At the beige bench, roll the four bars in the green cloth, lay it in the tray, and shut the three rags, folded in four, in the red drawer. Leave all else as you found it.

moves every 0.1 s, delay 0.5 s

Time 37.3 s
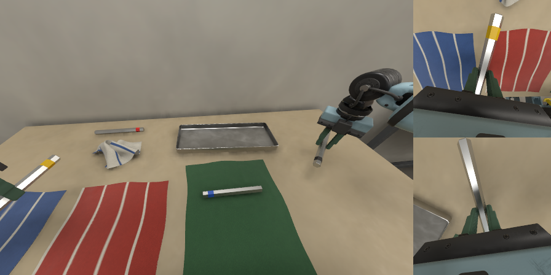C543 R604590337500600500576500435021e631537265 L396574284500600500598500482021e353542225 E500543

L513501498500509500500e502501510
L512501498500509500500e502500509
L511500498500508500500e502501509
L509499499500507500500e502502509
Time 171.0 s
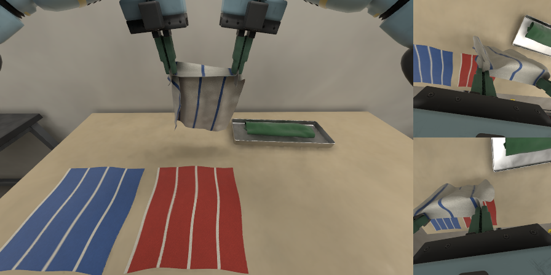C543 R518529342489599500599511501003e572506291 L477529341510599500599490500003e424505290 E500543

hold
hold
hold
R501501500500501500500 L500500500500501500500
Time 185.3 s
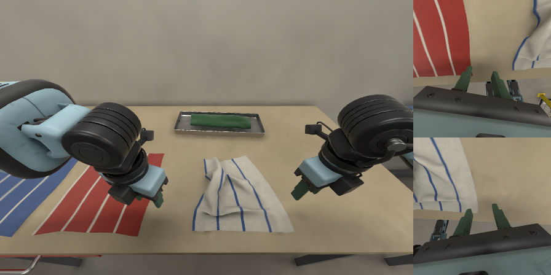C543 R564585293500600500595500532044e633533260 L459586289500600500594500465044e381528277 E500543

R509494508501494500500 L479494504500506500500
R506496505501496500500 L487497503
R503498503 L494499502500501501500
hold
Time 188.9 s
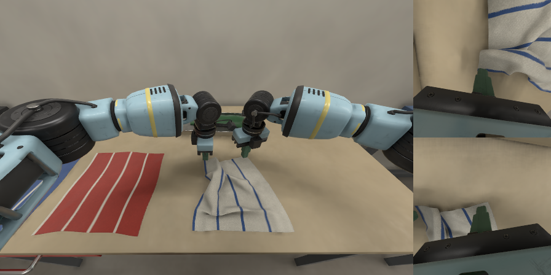C543 R536607338500600500596500529000e598542293 L498606334500600500499500400000e429542300 E500543

R502502500 L499503500
R504502501500501500500 L498503502
R507502502500503500500 L496503504
R510502503500504500500 L494503506
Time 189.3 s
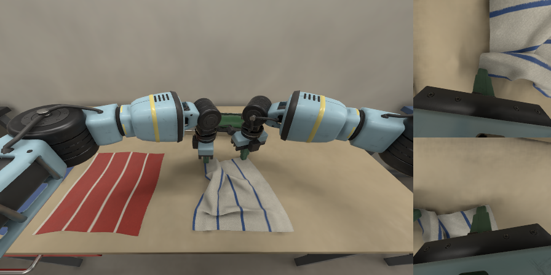C543 R536609338500600500596500529000e597543293 L498609334500600500500500400000e430544300 E500543

R511502503500505499500 L493503507
R512502504500505499500 L492503507
R512502504500505500500 L492503507
R512502504500505500500 L492503507
R512502503500505500500 L492503507
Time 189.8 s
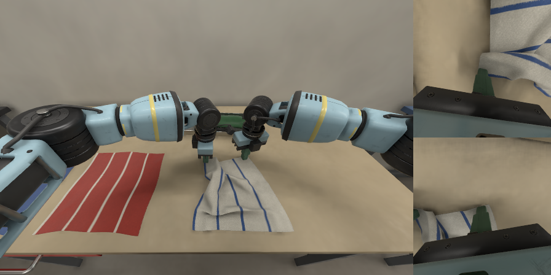C543 R538609339500600500597500526000e599543292 L498609335500600500499500400000e429544300 E500543

R513502503500505500500 L492503507
R513502504499505500500 L493502507
R512502504499505499500 L494502508
R512502504500505499500 L496502509
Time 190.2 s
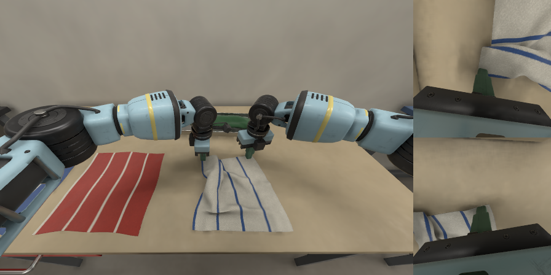C543 R543609340500600500598500519000e602543291 L495609338500600500499500400000e428544300 E500543

R512502504500505500500 L497502509
R510502507500505500500 L499502509
R508502510500505500500 L499502510
R505502510500504500500 L499502509
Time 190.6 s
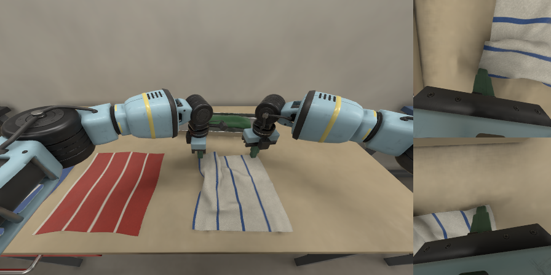C543 R548609341500600500599500512000e604543290 L492609341500600500499500400000e427545300 E500543

R503502509500503500500 L499502508
R502502507 L499502505
R502502505 L499502503
R501502503
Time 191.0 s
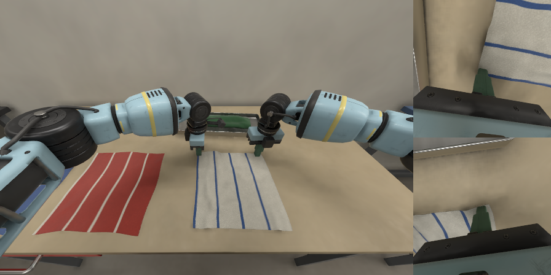C543 R552609344500600500600500504000e605544289 L491609344500600500499500400000e429545300 E500543

L500502501
hold
hold
R501494500 L500500500
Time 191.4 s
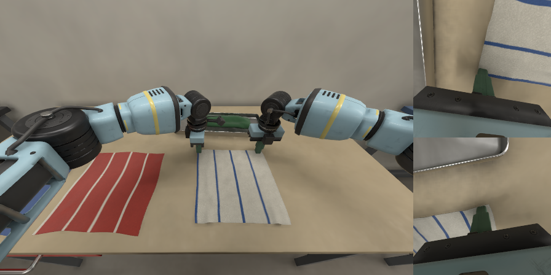C543 R553609347500600500600500500000e604544290 L491609347500600500499500400000e430545300 E500543

R501486500500500500540 L500497501
R500479499500499500540 L500493500
R500477496500495500540 L500489499
R501484492500490499528 L500486500e498489499
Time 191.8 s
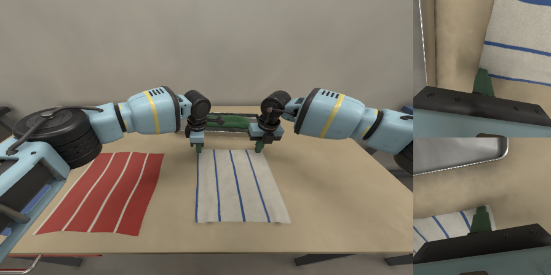C543 R553609347500600500600500501000e603544290 L491609347500600500499500400000e430545300 E500543

R501494490500486500500 L500486500500500500540
R501499489500484500500 L500488498500500500540
R501499488500483500500e508497495 L500491495500500500540
R500498488500483500500e507495495 L500493491500500500531
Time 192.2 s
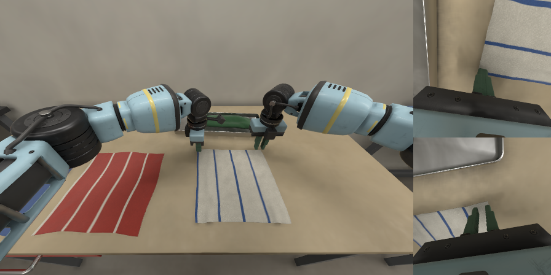C543 R553601346500600500600500504030e604540289 L491606347500600500499500400000e430544300 E500543

R500498488500484500500 L500495488
R501498489500484500500 L501496488
R501500488499484500500 L501499486
R501498488500484500500 L501498486
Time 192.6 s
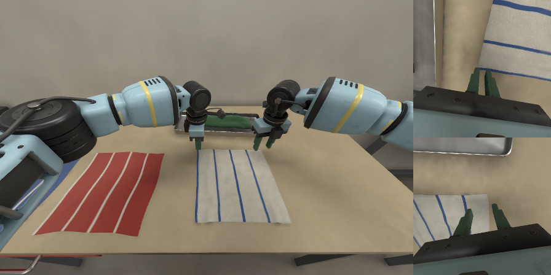C543 R554599341500600500596500527044e608539287 L491600346500600500499500400027e429540300 E500543

R501498488500483500500 L500498486
R501498489500483500500 L501498486
R501498489500484499500 L501499486
R501498488500484499500 L501499486
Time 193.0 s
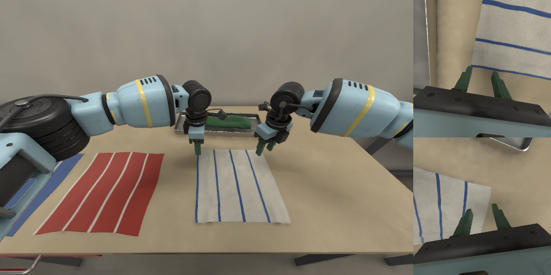C543 R554599336500600500586500550044e611538285 L491599341500600500499500400044e426539300 E500543

R500498488500484500500 L501498486
R501499488500484500500 L501497486e496494499
R501499488500484500500 L500498486
R501498489500483500500 L500498486
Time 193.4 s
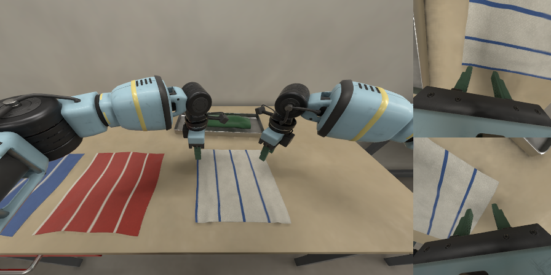C543 R554598331501600500571499571044e614538283 L491598334500600500499500400044e423539299 E500543

R501498489499483500500 L500498486
R500499488499484500500e504496496 L501498486
R500499488500484500500 L501498486
R501498488500484500500 L501498486
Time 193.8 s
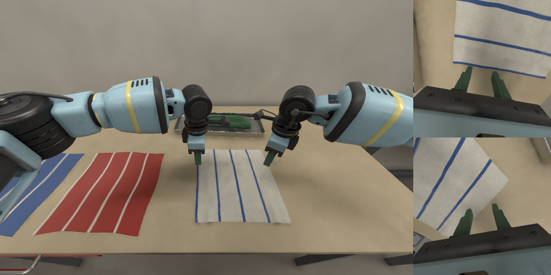C543 R555597326501600501551499586044e616538280 L492597328500600500500500400044e420537299 E500543

R501498489500484500500 L501498486
R501499490500486500500 L500498488
R501499492500489500500 L500499490
R500499494500492500500 L501499493
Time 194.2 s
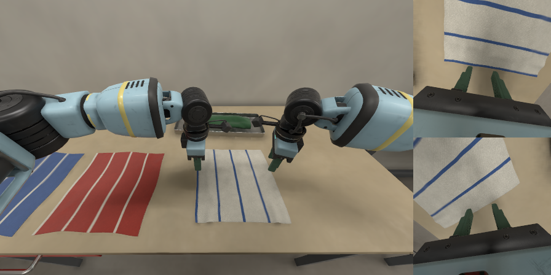C543 R555596321500600501527499596044e619537278 L492596322500600500499500400044e419536298 E500543

R500499496500495500500 L501499496
hold
L500500499
hold
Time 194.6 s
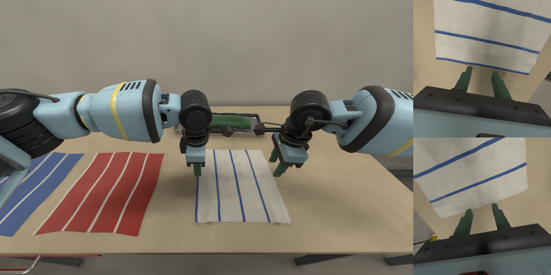C543 R555595316500600501506499600044e621537276 L492595317500600500500500400044e417536298 E500543

hold
R500504500 L501504500
R500508500499499500500 L501508500
R500512500 L501512500
R500516501 L501515500
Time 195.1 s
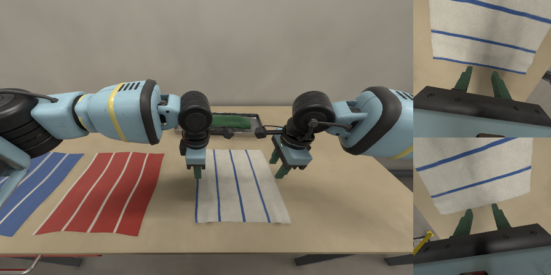C543 R555595315500600501502499600044e621537276 L493595315500600500499500400044e417536298 E500543

R500519500 L502519500e503505501
R500519500500499500500 L502520500e503507501
R500518500 L501517500
R500514500 L500514500
R500510500 L500510500
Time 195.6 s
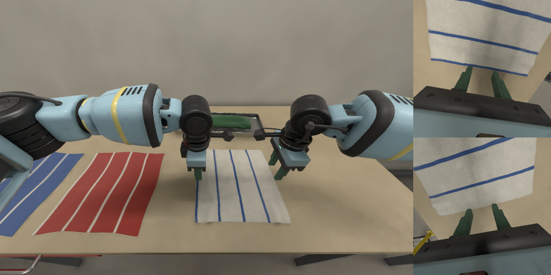C543 R555599315500600500501500600044e621540276 L493599315500600500499500400044e418538298 E500543

R500507500 L500507500
L500504500
hold
hold
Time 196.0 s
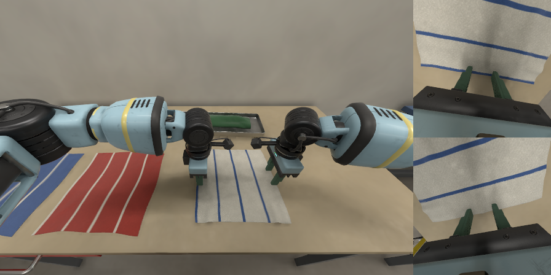C543 R555607315500600500500500600044e621543277 L494607315500600500499500400044e419542299 E500543

R501503500499500500496 L500504500500500501496
hold
hold
hold
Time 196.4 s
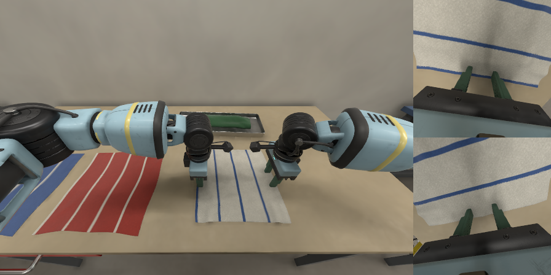C543 R555609315500600500500500600044e621544277 L494608316500600500499500400044e419542299 E500543

R500503500500500500495 L500504500500500500495
hold
hold
hold
R501503500500500500496 L500504500500500500496
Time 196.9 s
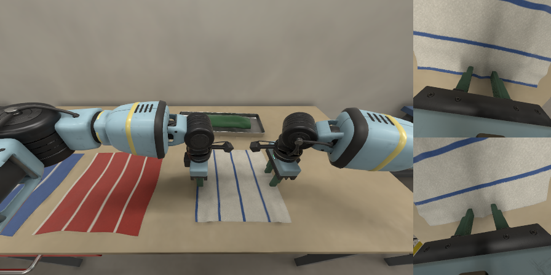C543 R555609315500600500500500600040e621544277 L494608315500600500499500400040e420542299 E500543

hold
hold
hold
R501503500499501500496 L500504501500500500496
hold
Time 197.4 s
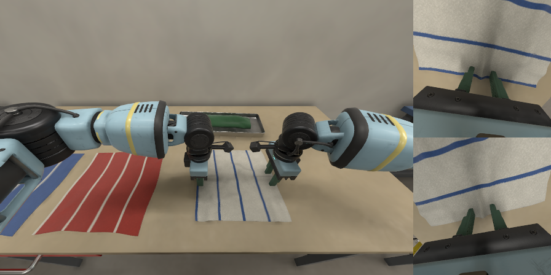C543 R555609315500600500500500600032e621544277 L494608315500600500499500400032e419542299 E500543

R500503501500500500500
hold
R501503500500500500496 L499504500500499500495
hold
hold
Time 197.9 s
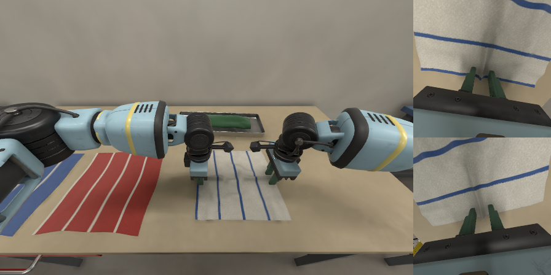C543 R555609315500600500500500600028e621544277 L494608315500600500499500400028e419542299 E500543

hold
R501503500500500500496 L499504501500500501496
hold
hold
hold
